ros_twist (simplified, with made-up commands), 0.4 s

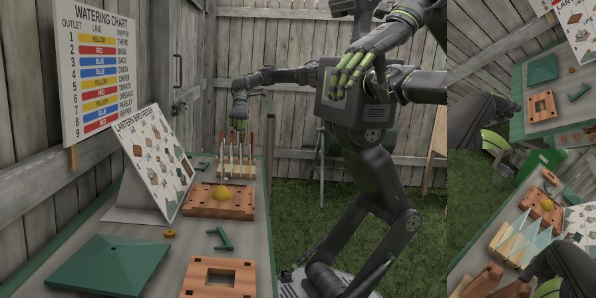R 383 -193 956, -1 1 -100, 33 94 0, 8, tips 15 30 124, 16 61 125, 7 45 63, -10 42 56, -22 42 51. L 389 544 1209, 0 0 -100, -100 0 0, 96, tips 15 12 123, 21 -106 124, 4 -106 125, -13 -107 122, -28 -104 102. Base. Camera 828 1140 1271, -26 -93 -26, -97 25 4

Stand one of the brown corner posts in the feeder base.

right_twist: {linear: {x: 0.000, y: 0.001, z: 0.022}, angular: {x: 0.00, y: 0.00, z: 0.00}}
right_gripper: {position: 0.000}
right_thumb: {thumb_x: 0.000, thumb_y: 0.000, thumb_z: 0.000}
right_index: {index_x: 0.000, index_y: 0.000, index_z: 0.000}
right_middle: {middle_x: 0.000, middle_y: 0.000, middle_z: 0.000}
right_ring: {ring_x: 0.000, ring_y: 0.000, ring_z: 0.000}
right_little: {little_x: 0.000, little_y: 0.000, little_z: 0.000}
left_twist: {linear: {x: 0.000, y: 0.000, z: 0.000}, angular: {x: 0.00, y: 0.00, z: 0.00}}
left_gripper: {position: 0.096}
left_thumb: {thumb_x: 0.000, thumb_y: 0.000, thumb_z: 0.000}
left_index: {index_x: 0.000, index_y: 0.000, index_z: 0.000}
left_middle: {middle_x: 0.000, middle_y: 0.000, middle_z: 0.000}
left_ring: {ring_x: 0.000, ring_y: 0.000, ring_z: 0.000}
left_little: {little_x: 0.000, little_y: 0.000, little_z: 0.000}
cmd_vel: {linear: {x: 0.000, y: 0.000}, angular: {z: 0.000}}
